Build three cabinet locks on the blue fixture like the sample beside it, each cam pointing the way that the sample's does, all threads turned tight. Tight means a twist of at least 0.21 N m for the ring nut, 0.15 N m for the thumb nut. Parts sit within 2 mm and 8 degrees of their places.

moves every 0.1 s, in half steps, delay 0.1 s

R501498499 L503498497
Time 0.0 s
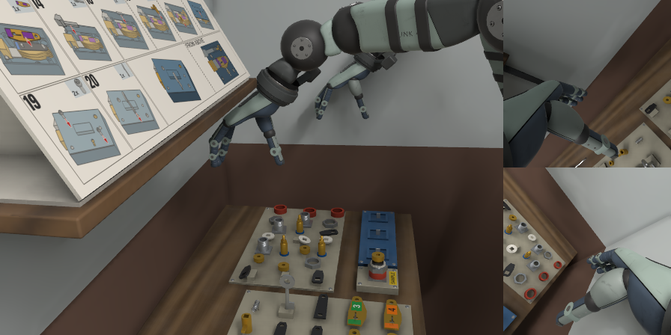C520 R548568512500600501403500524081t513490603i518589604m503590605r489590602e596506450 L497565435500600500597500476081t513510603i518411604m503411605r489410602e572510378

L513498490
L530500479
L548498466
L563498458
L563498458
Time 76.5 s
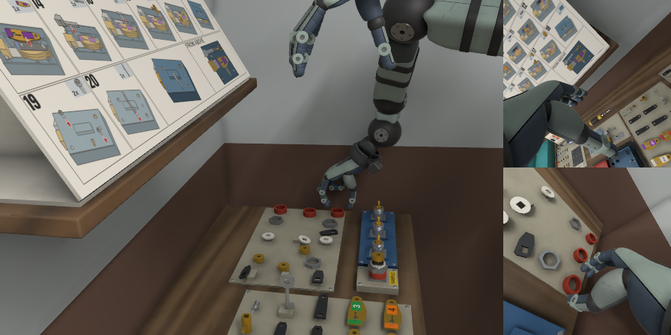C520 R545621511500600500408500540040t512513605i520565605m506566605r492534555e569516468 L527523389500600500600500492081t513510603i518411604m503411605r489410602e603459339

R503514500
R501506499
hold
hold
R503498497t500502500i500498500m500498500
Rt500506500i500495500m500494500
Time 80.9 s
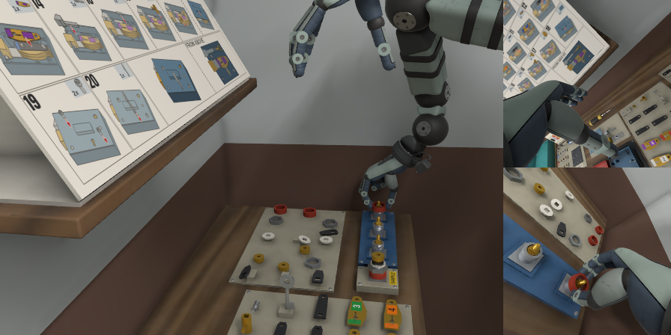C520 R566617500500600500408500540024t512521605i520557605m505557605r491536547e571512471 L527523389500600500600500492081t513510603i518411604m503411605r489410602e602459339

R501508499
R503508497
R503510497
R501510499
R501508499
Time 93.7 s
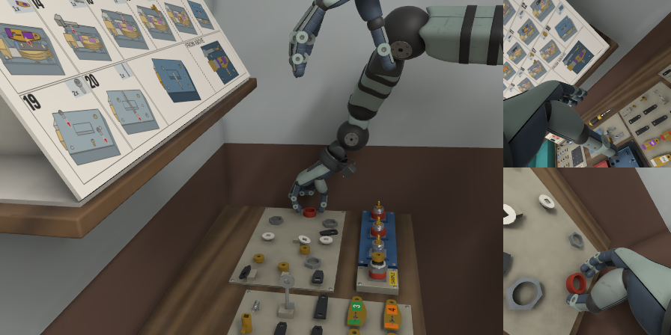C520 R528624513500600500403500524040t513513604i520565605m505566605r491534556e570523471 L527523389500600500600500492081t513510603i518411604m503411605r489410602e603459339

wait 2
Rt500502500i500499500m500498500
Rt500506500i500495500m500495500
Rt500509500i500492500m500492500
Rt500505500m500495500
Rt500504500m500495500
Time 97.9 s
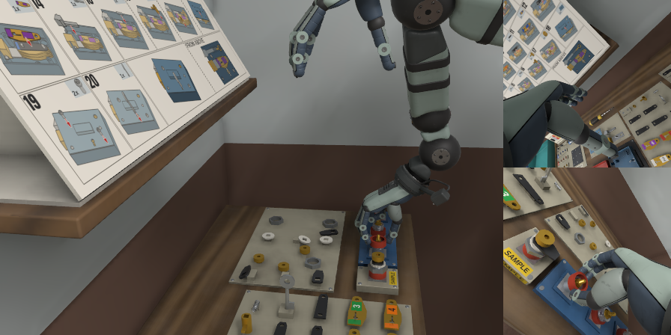C520 R556618461498600500403498523025t513521604i520559606m506558605r491536547e565508437 L527523389500600500600500492081t513510603i518411604m503411605r489410602e602459339

R503508500
R503508500
R501510499
R501510499
R501510499
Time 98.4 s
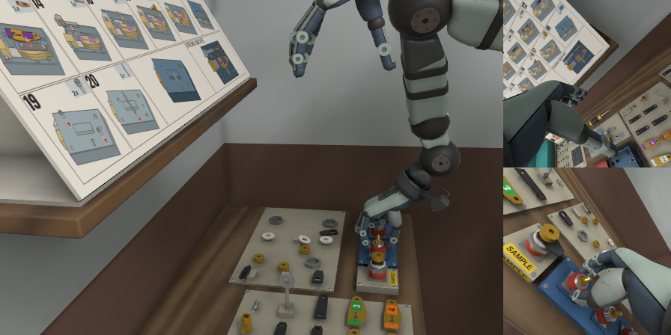C520 R557621461498600500403498523025t513521604i520559606m506558605r491536547e564511438 L527523389500600500600500492081t513510603i518411604m503411605r489410602e602459339

R503508500
hold
Rt501510498i499494498m499495498r500501500
Rt501511497i499493498m499494497
Rt501513497i499492498m499493498
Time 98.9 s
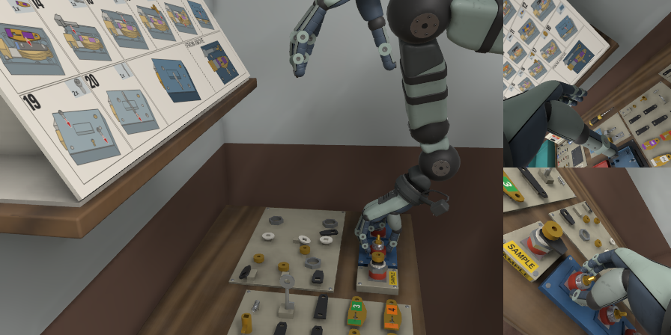C520 R556622461498600500403498523025t513521604i520558605m505558605r491536547e564512438 L527523389500600500600500492081t513510603i518411604m503411605r489410602e602459339

Rt501507499i500496500m500497500
Rt500501500i500500501m501501500r500499500
Rt500499500i500501500m501501500
Ri500501500m500501500
Rt500499500i500501499m500501500
Rt500499500i500502500m500502500
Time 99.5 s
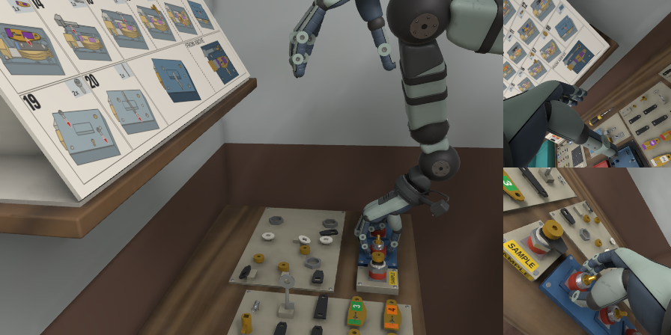C520 R556623461498600500403498523028t513519604i520560606m505558605r491536547e564513438 L527523389500600500600500492081t513510603i518411604m503411605r489410602e602459339

Rt500497500i500503500m500503500
hold
Rm500502500r500499503
Rr500499504
R501486499m500501500r500500505
R501466499r500499505
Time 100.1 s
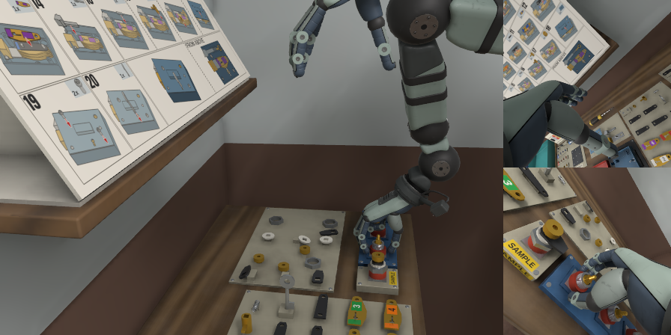C520 R557623461498600500403498523034t513517604i520563606m505562605r491535550e564513438 L527523389500600500600500492081t513510603i518411604m503411605r489410602e602459339

R501444499r500499504
R501424499500500497500r500499503
R501434499499500496500
R503466500
hold
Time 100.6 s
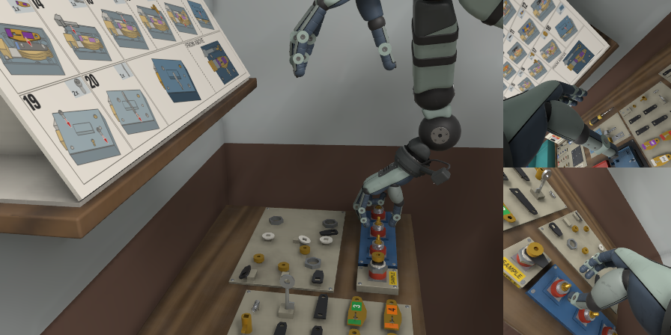C520 R557608461500600500403500523034t513516604i520563606m505562605r491534555e569498437 L527522389500600500600500492081t513510603i518411604m503411605r489410602e603459339

hold
hold
hold
Ri499500500
Rt500497501i499504501m500497498
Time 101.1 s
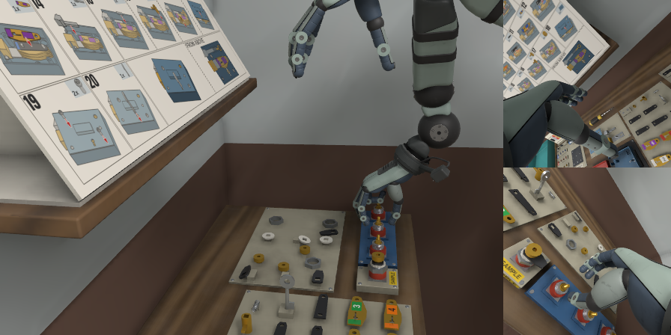C520 R556608461500600500403500523034t513516604i520563606m505562605r491534555e569497437 L526523389500600500600500492081t513510603i518411604m503411605r489410602e602459339

Rt500489501i497512501m499486490
Rt500480501i496521500m499475473
Rt500477499i495522498m500479465
Rt500482498i495515497m501488469
Rm501498483
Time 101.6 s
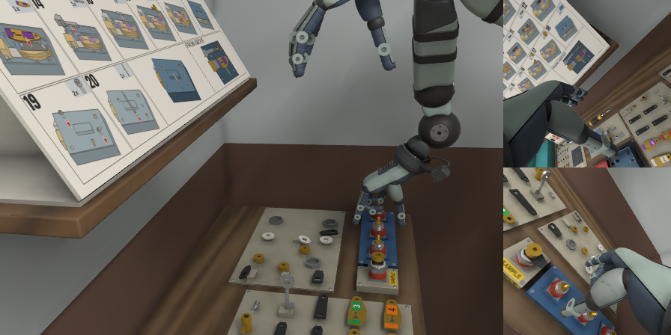C520 R556608461500600500403500523054t512495605i516586605m505538575r491534555e569497437 L527523389500600500600500492081t513510603i518411604m503411605r489410602e602459339

Rm500499493
Rm500500497
R499498499500496500500t500505501i499498500
R482496496500476500500t500509501i499495501
R458496494500452500500t500512501i500492501
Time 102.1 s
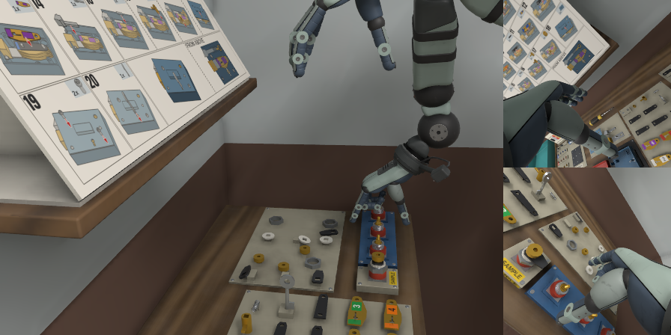C520 R556608461500600500402500520058t513492604i513588604m505537562r491534555e569497437 L527523389500600500600500492081t513510603i518411604m503411605r489410602e602459339

R429504494500434500500t500512500i500491501
R408514489500426500500t500512500i500489501
R401528488500424500500t500511500i500489500
R407540488500426503500t500507500i500489500
R425548490500426503500t500504500i500499500
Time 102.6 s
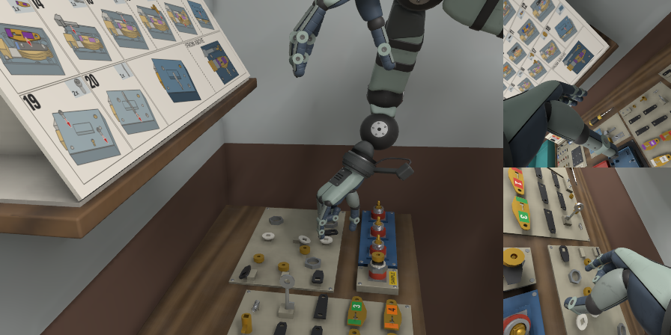C520 R534612458501600500410501457033t513509604i512572605m505537562r491534555e568501450 L527523389500600500600500492081t513510603i518411604m503411605r489410602e602459339

R449548494499430501500t500509499i500496500m500500499
R475530497499456501500t500501500m500499500
Rm500499500
R501496496501498501500t501505499i501490499m500500499r500500499
Rt500499500i500499500m500501500r500500501
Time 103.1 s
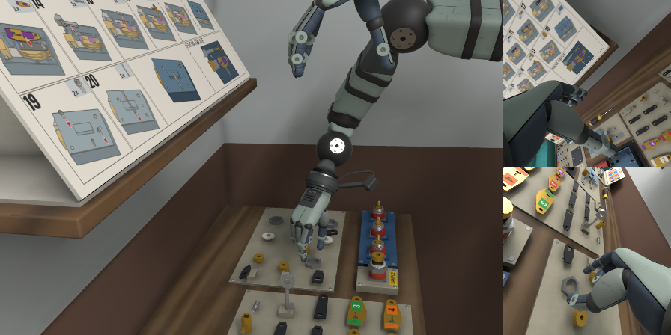C520 R525620457500600500435500424026t513514604i513567605m505536562r491534555e565518457 L527523389500600500600500492081t513510603i518411604m503411605r489410602e603459339

hold
Rm500500501e504498513
R500500500i500501500e511490531
Re515486541
R501496499e518486544
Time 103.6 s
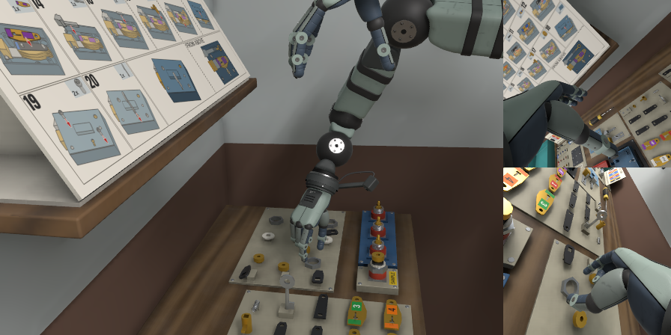C520 R524621457500600500435500424026t513513604i513566605m505537562r491534556e566517460 L527523389500600500600500492081t513510603i518411604m503411605r489410602e603460339

Re518490541
Re513496527
hold
hold
hold
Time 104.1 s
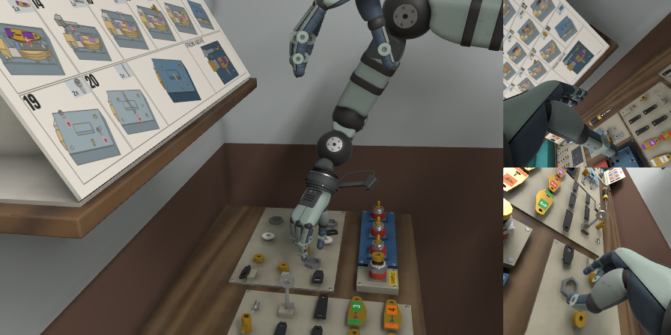C520 R524620457500600500435500424025t513513604i513566605m505537562r491534556e570514468 L527523389500600500600500492081t513510603i518411604m503411605r489410602e603459339

hold
R503512500
R504528504
R503528503
R501518499
hold
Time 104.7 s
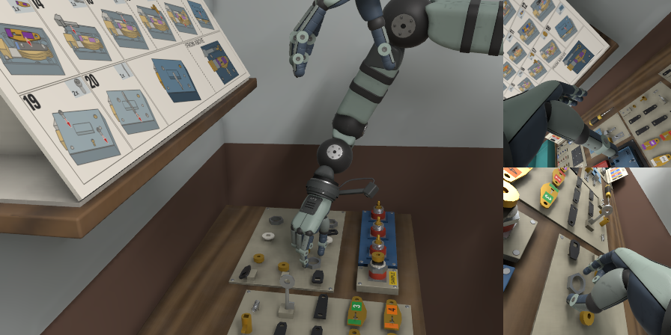C520 R525625458500600500435500424025t513513604i513566605m505537562r491534556e569518469 L527523389500600500600500492081t513510603i518411604m503411605r489410602e603459339

R503500497
Rt500502500i500499500
Rt500505500i500495500
hold
Rt500505500
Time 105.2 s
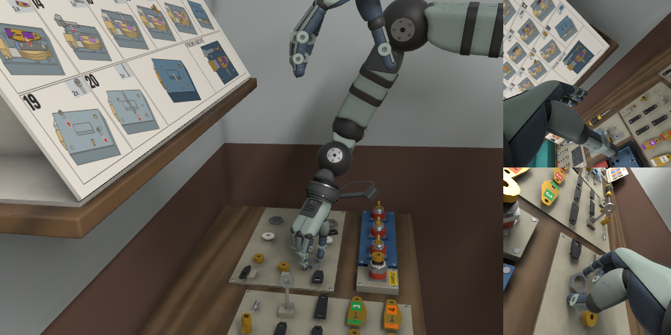C520 R525626458500600500435500424024t513515604i513565605m505536562r491534556e569519469 L527523389500600500600500492081t513510603i518411604m503411605r489410602e603459339

Rt500504500i500495500
Rt500504500
Rt500502500i500497500
Rt500508498i501491498m500500498r500500498
Rt501514496i502485496m500500497
Rt501516496i502483496r500500497
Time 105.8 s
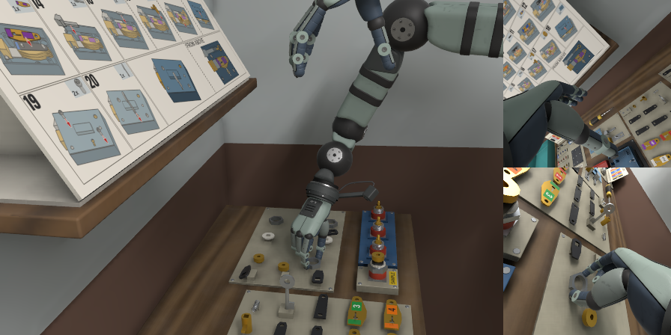C520 R525626458500600500435500424015t513520604i513559605m505536561r491534555e569519469 L527523389500600500600500492081t513510603i518411604m503411605r489410602e603459339

R501498499t501516496i502483495m500500497
R501490499m500500497r500500498
R504478499500502500500r500500498
R511458497500508500500m500500497r500500498
R525444497500514500500
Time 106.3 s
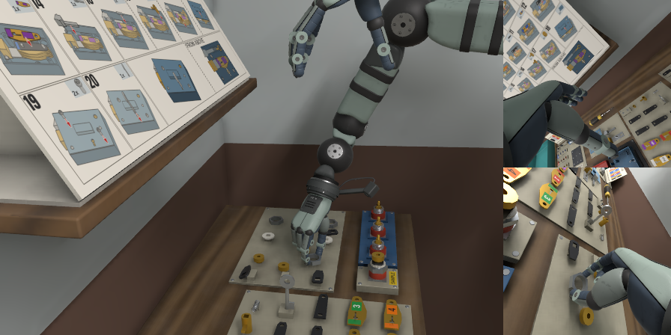C520 R525623458500600500434500425014t513521604i512558605m505536557r491534552e569517469 L527523389500600500600500492081t513510603i518411604m503411605r489410602e603459339

R551442500500518500500m500500497r500500498
R574450503500520500500
R588464506501520499500m500501498r500501498
R593478506501520499500
R593494506500520500500
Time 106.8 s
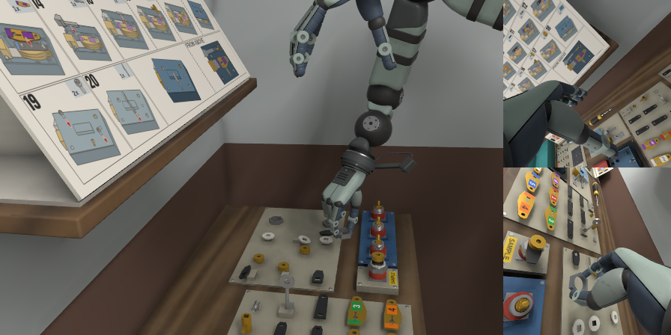C520 R542611459500600500421500438014t513521604i512558605m505537553r491534549e575500470 L527522389500600500600500492081t513510603i518411604m503411605r489410602e603459339

R585508506500518500500r500501498
R554522503500512500500
R520532500
R503522497
hold
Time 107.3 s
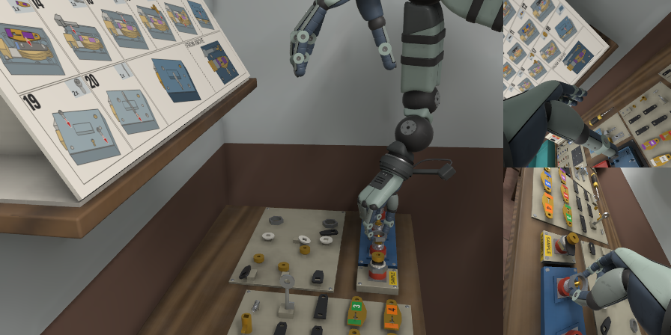C520 R556615461500600500415500448015t513521604i512558605m505537553r491536547e579501477 L527523389500600500600500492081t513510603i518411604m503411605r489410602e602460339

hold
R503498497
hold
R503500500499500499500
R504502499
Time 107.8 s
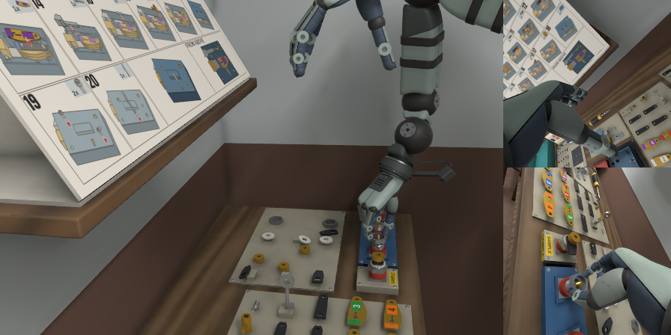C520 R556616461500600500415500448015t513521604i512558605m505537553r491536547e578502477 L527522389500600500600500492081t513510603i518411604m503411605r489410602e603459339

R504506499
R503506497
R501506499
R501506499
R501506499
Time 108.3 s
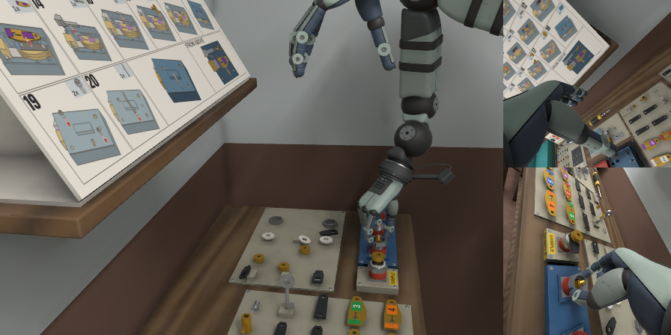C520 R557618461500600499415500448015t513521604i512558605m505537553r491536547e578504478 L527523389500600500600500492081t513510603i518411604m503411605r489410602e603460339

R501506499
hold
R501498499
hold
hold
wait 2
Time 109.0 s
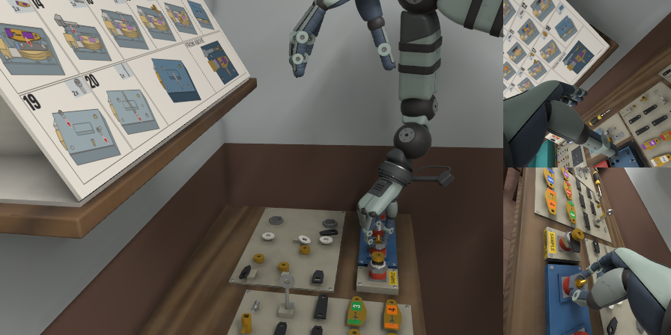C520 R556618461500600499415500448015t512521604i512558605m505537553r491536547e578505478 L527523389500600500600500492081t513510603i518411604m503411605r489410602e602460339

hold
R503500497500546500500
R503500497500586500500t501518495r500501500
R504500499500584500500
R504500499500564500500e485494470
R503500497500552500500
